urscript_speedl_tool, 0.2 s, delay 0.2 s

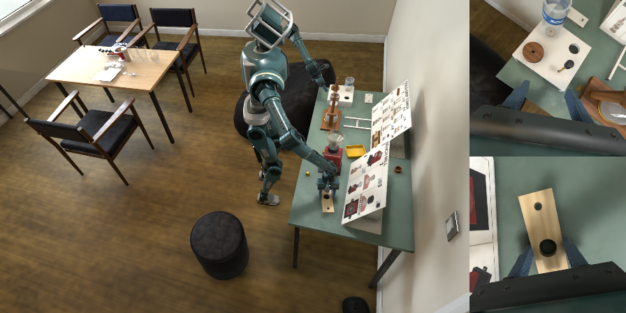R 326 1470 890, -2 98 -21, -100 0 7, 58. L 463 1362 1721, 50 86 4, 9 -1 -100, 70. Base. Camera 2224, -10 76 64, 99 13 0

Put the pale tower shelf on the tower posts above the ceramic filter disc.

speedl(in_tool([0.010, 0.000, -0.049, 0.00, 0.00, 0.00]), a=5) # right
rq_move(145) # right
speedl(in_tool([0.000, 0.000, 0.000, 0.00, 0.00, 0.00]), a=5) # left
rq_move(92) # left
set_base([0.000, 0.000, 0.00])
